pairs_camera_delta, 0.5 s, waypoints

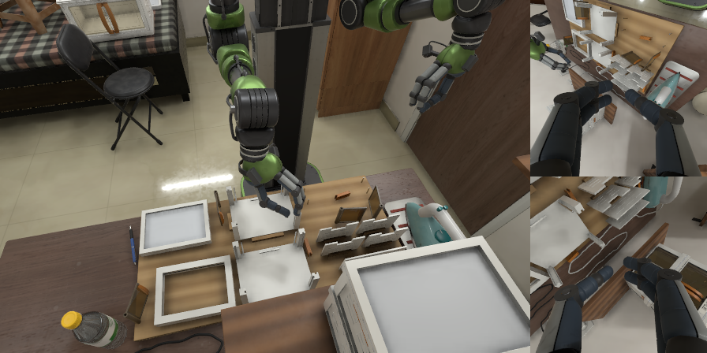R 57 71 636, 57 77 27, 76 -37 -54, 14, tips 0 -16 145, 12 15 147, -12 15 147. L 385 -178 705, -48 80 35, 76 18 63, 17, tips 0 18 145, 12 -16 147, -12 -16 147. Base. Camera 842, -1 -60 -80

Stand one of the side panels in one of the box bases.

R: position x=+66 y=+21 z=+50 rotation rx=-2.5 ry=-29.5 rz=-19.2 grip=+1 thumb thumb_x=+0 thumb_y=+0 thumb_z=+0 index index_x=+0 index_y=+0 index_z=+0 middle middle_x=+0 middle_y=+0 middle_z=+0 | L: position x=+0 y=+0 z=+0 grip=+1 thumb thumb_x=+0 thumb_y=+0 thumb_z=+0 index index_x=+0 index_y=+0 index_z=+0 middle middle_x=+0 middle_y=+0 middle_z=+0 | base forward=+0 left=+0 turn_left=+0.0
